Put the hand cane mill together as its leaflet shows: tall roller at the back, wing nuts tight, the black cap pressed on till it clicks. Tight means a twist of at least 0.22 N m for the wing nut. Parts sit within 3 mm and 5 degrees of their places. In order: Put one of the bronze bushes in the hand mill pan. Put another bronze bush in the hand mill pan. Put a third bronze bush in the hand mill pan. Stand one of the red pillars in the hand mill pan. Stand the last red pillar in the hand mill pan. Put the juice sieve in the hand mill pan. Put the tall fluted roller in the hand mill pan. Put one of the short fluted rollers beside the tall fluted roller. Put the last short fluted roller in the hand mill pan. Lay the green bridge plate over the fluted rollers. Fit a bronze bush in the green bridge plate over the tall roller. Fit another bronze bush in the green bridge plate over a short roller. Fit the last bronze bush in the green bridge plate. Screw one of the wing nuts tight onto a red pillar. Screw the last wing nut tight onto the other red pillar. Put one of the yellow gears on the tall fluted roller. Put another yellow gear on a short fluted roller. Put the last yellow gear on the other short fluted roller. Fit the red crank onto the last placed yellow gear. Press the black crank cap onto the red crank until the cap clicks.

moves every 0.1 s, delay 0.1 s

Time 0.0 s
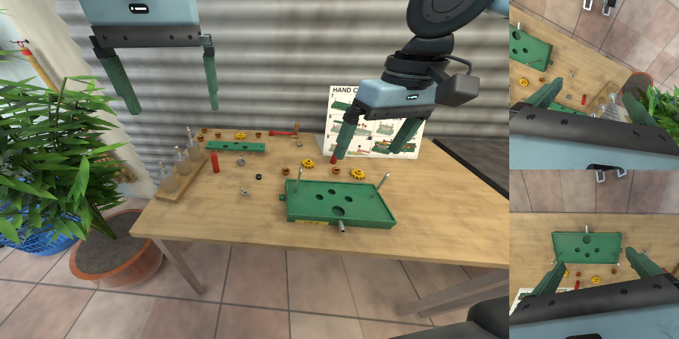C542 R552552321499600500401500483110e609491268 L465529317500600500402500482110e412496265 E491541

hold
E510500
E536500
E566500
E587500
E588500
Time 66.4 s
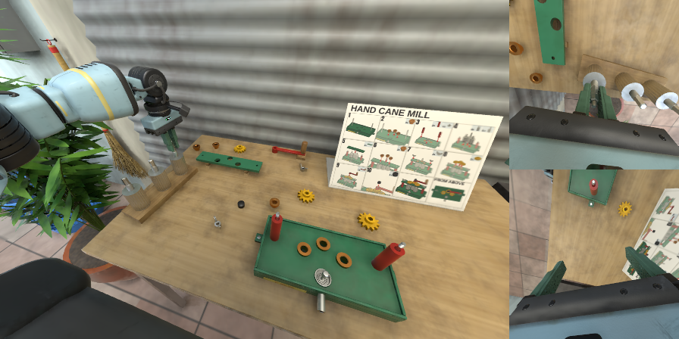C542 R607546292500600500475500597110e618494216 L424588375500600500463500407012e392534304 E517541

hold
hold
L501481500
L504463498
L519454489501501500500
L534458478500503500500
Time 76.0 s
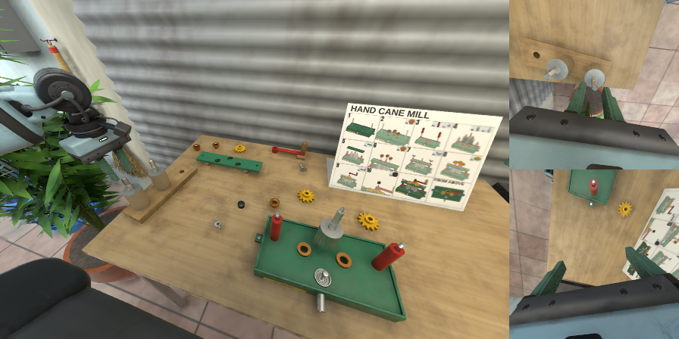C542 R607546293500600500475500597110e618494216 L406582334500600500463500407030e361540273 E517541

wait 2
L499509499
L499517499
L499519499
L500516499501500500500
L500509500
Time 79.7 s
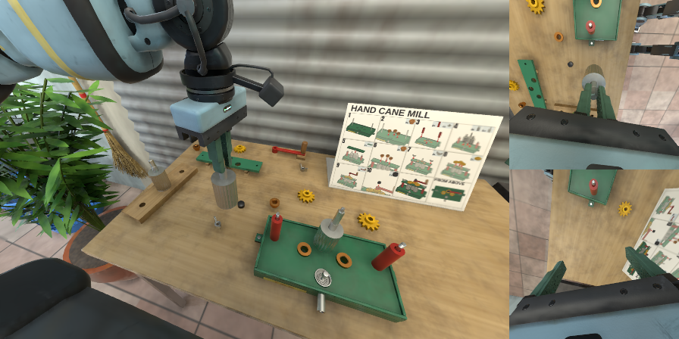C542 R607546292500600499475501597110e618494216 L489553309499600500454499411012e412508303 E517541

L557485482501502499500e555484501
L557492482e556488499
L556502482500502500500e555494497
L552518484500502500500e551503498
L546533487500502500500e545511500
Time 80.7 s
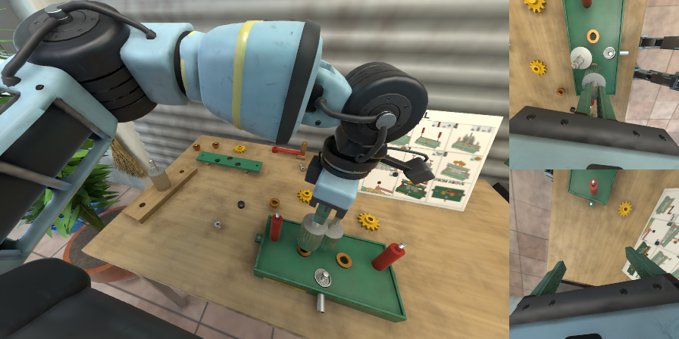C542 R607546292500600499475501597110e618494216 L529577297500600500450500413012e453513307 E517541

L499503500e499502501
Le499499500
hold
hold
hold
hold
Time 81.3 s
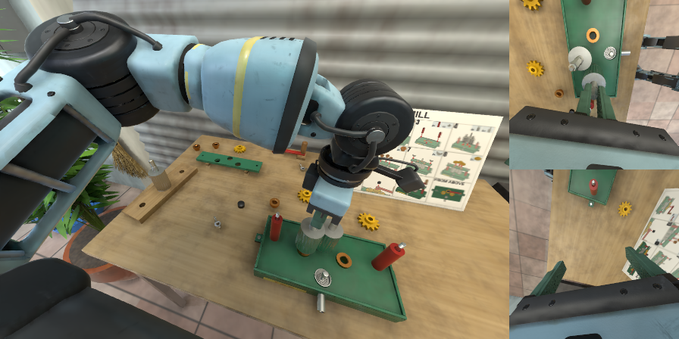C542 R607546292500600500475500597110e618494216 L529578298500600500450500413012e453514307 E517541

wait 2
L500499500
L501501501500501500500
L502503501
L501503500
L500502500
L500501500
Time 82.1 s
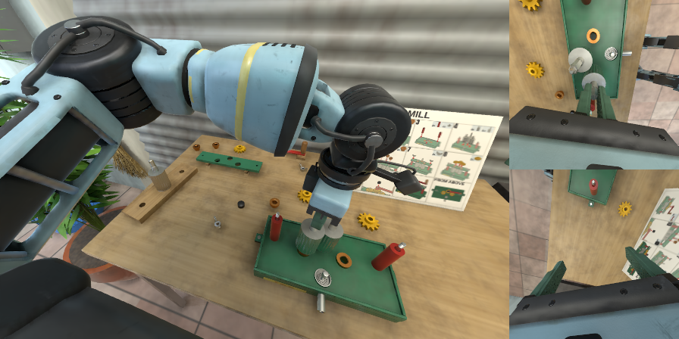C542 R607546292500600500475500597110e618494216 L529580298500600500449500414012e453515308 E517541

L500501500
L500502499
L500504500
L500504500
L500504500
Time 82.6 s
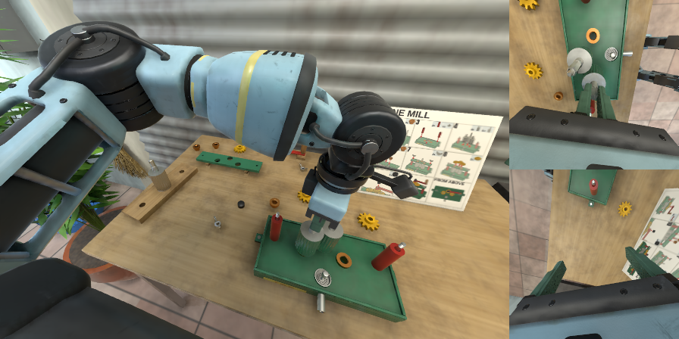C542 R607546292500600500475500597110e618494216 L529583298500600500450500414012e454517308 E517541

L500503500
L500505500500500500512
hold
hold
hold
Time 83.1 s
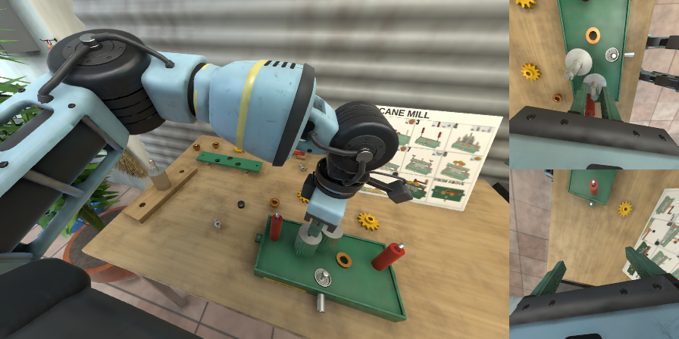C542 R607546292500600500475500597110e618494216 L529585298500600500450500414024e454518309 E517541

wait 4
L499501500
hold
hold
hold
L497483501
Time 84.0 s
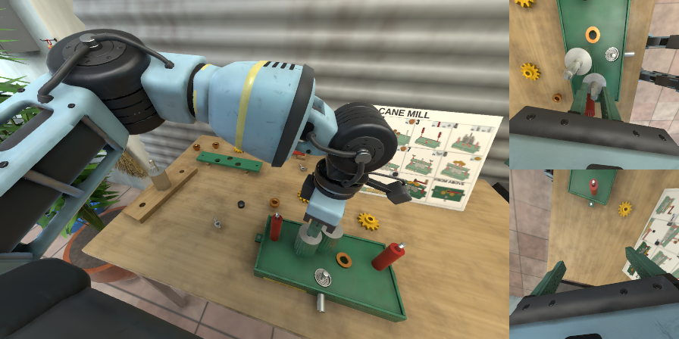C542 R607546292500600500475500597110e618494216 L529585298500600500450500414024e454518309 E517541

L491469504500500500506e488483496
L474473513501499500500e470484500
L456485522500498500500e454493505
L447495528500498500500e445501506
L445502529500498500500e444507504
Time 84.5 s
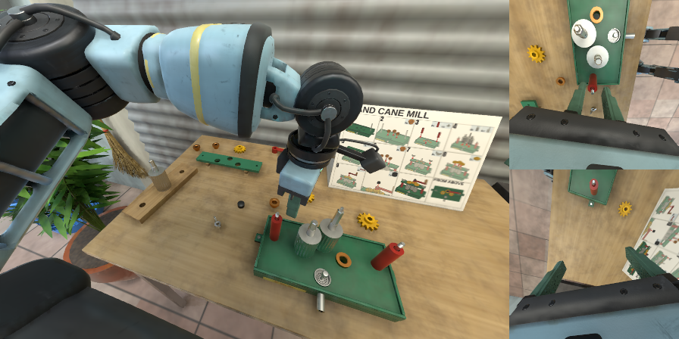C542 R607546292500600500475500597110e618494216 L509575308500600500452500412030e435513309 E517541

L446503528500498500500e446508500
L446503527500498500500e447508496
L446503527500498501500e449510493
L445503528500498501500e451511490
L445503529500498500500e453512487
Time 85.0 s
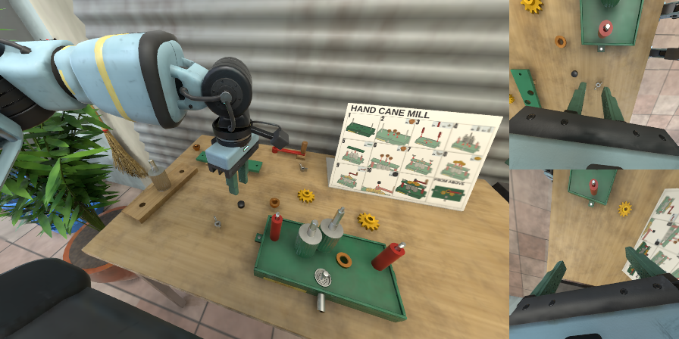C542 R607546292500600500475500597110e618494216 L481576321500600500455500411030e405518306 E517541

L446503529500498500500e457512485
L446504528500498501500e461513484
L446503528500498501500e465512483
L446503528500498501500
L446503528500498500500
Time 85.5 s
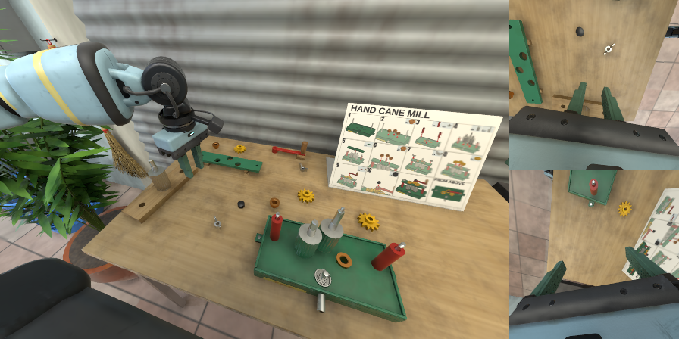C542 R607546292500600500475500597110e618494216 L448578338500600500458500409030e384525297 E517541

L446503528500498500500
L446503528500497501500e481509486
L447503528e485507488
L449503527501498500500e488506490
L461506520
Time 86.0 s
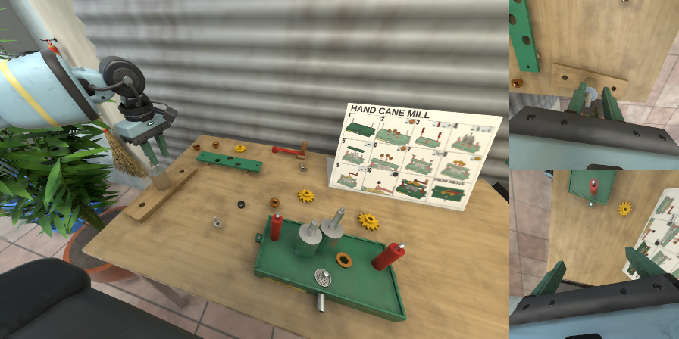C542 R607546292500600500475500597110e618494216 L421580351501600500462500408030e374531289 E517541

L476506512500499501500
L489504506
L497501502
hold
hold
hold
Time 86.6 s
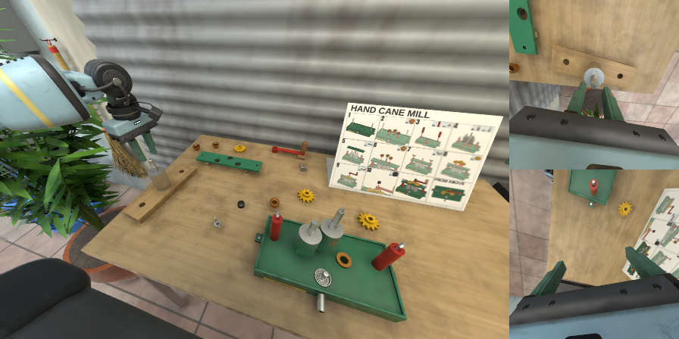C542 R607546292500600500475500597110e618494216 L414582354500600500463500407030e374532289 E517541

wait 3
L501509500
L501518500
L500520500
L500516500
L500510500
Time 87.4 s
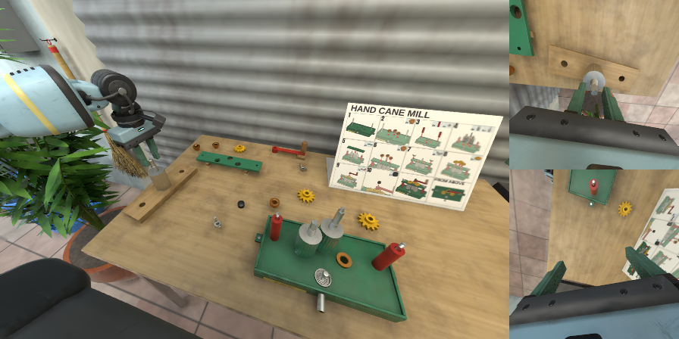C542 R607546292500600500475500597110e618494216 L414588354500600500463500407030e373534289 E517541

hold
hold
L500500500500500500470
hold
hold
hold
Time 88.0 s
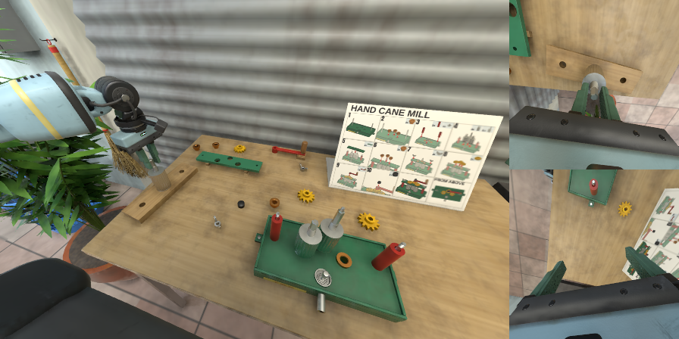C542 R607546292500600500475500597110e618494216 L414590354500600500463500407012e373535289 E517541

hold
hold
L500488500
L500477500
L501473500
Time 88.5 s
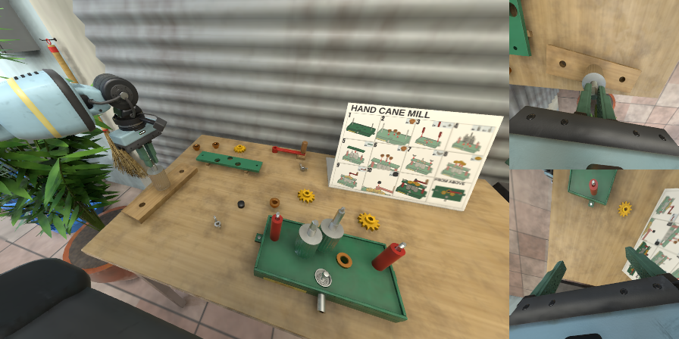C542 R607546292500600500475501597110e618494216 L414584354500600499463499407012e373533289 E517541

L501475500
L500484500
hold
hold
hold
B500501499
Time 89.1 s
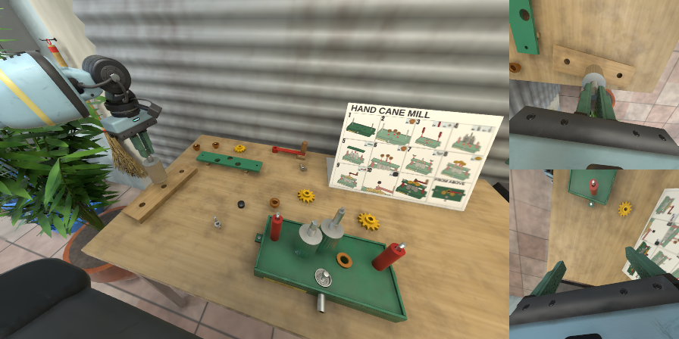C542 R607546292500600500475500597110e618494216 L414580354500600500463500407012e374532289 E517541

B500503495
B500508487
L500498500 B499514477
B498520469
B498525461
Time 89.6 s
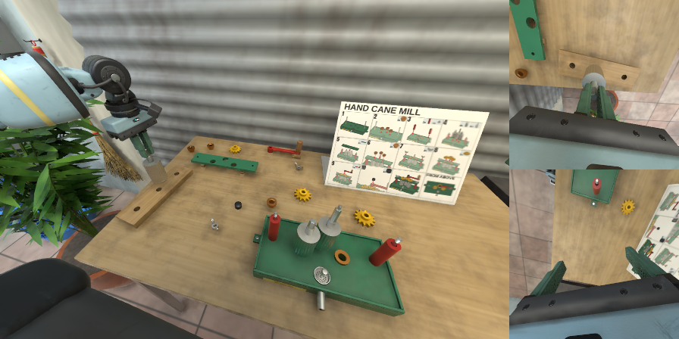C542 R607546292500600500475500597110e619494218 L414580354500600500463500407012e374532287 E517541

B498529455
B499531450
B499534446
B498535444
B498535444
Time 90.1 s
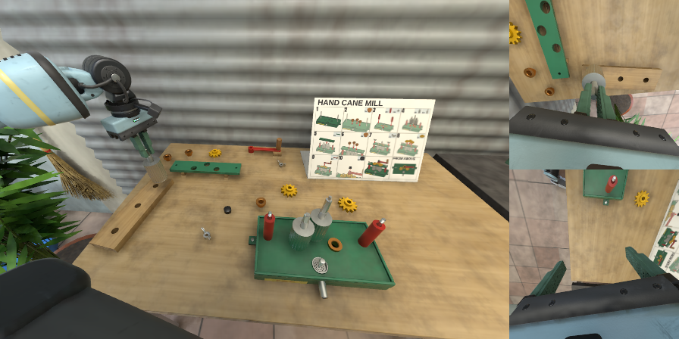C542 R607546292500600500475500597110e619494218 L414580354500600500463500407012e374532286 E517541

B498534446
B499532448
B499529453
B499525460
B498521467
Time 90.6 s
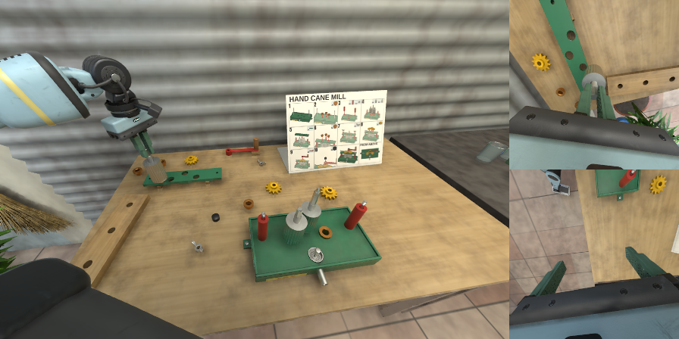C542 R607546292500600500475500597110e619494217 L414580354500600500463500407012e374532287 E517541

B498515475
B499510484
B500504493
hold
hold
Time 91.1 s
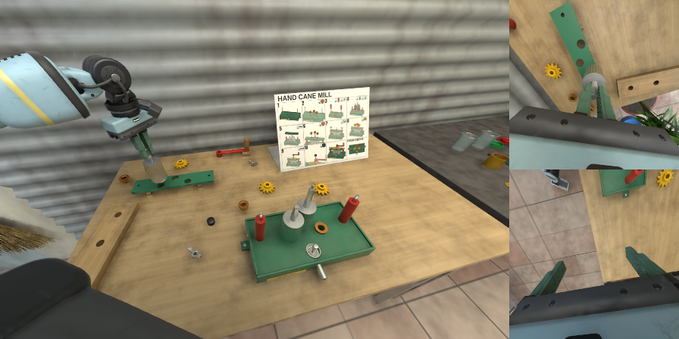C542 R607546292500600500475500597110e618494216 L414580354500600500463500407012e374532289 E517541

hold
hold
hold
hold
hold
L517491494500499500500
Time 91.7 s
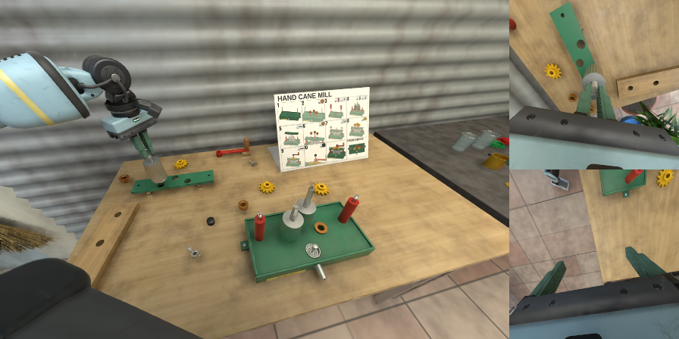C542 R607546292500600500475500597110e618494216 L414580354500600500463500407012e374532289 E517541

L535484488500497500500
L550478483501497500500
L556476480501496500500e520483513
L559475480500496500500e525481515
L558475480500496500500e529479515
